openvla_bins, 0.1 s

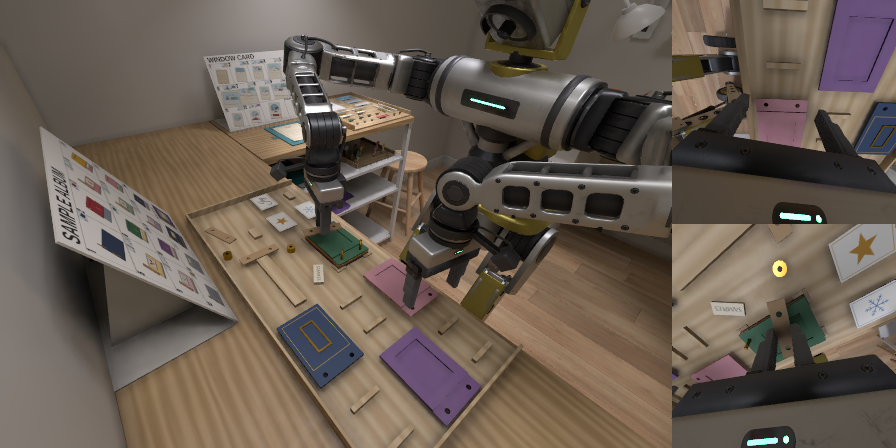R -28 2 671, -2 80 60, -35 -56 75, 20. L 167 113 537, -3 80 60, -88 26 -39, 90. Base. Camera 472, 2 -80 -59

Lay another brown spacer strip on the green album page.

137 131 124 127 117 118 40 133 131 124 128 120 122 209 128 128 128
